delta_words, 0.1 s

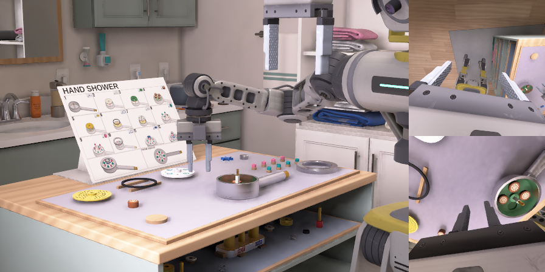R -14 362 1571, 1 100 0, 100 -1 6, 33. L 144 65 999, 0 100 0, -54 0 84, 110. Base. Camera 442, 0 18 98, 100 0 0

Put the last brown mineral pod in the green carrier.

R left 46 near 23 tipaway 0 L right 0 tipaway 0 B500500500
